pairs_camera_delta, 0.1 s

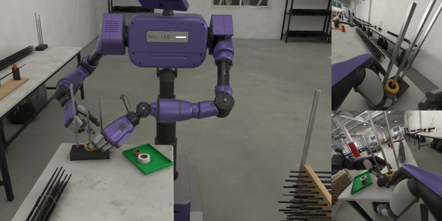R -445 104 2004, 78 60 16, -11 38 -92, 51, tips 26 28 217, 26 135 220, 11 76 130, -17 70 116, -37 68 104. L -405 184 1826, -73 51 45, 29 -37 88, 56, tips 26 -25 218, 26 -138 220, 11 -77 130, -17 -71 116, -37 -68 103. Camera 978, 1 -92 -39

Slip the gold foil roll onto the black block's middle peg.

R: position x=+0 y=+0 z=+0 rotation rx=+0.0 ry=+0.0 rz=+0.1 grip=-1 thumb thumb_x=+0 thumb_y=+0 thumb_z=+0 index index_x=+1 index_y=+0 index_z=+0 middle middle_x=+0 middle_y=+0 middle_z=+0 ring ring_x=+0 ring_y=+0 ring_z=+0 little little_x=+0 little_y=+0 little_z=+0 | L: position x=+20 y=-16 z=-7 rotation rx=+0.1 ry=+0.4 rz=+0.0 grip=+2 thumb thumb_x=+0 thumb_y=+2 thumb_z=+0 index index_x=+0 index_y=-1 index_z=+0 middle middle_x=+0 middle_y=+0 middle_z=+0 ring ring_x=+0 ring_y=+0 ring_z=+0 little little_x=+1 little_y=+0 little_z=+0
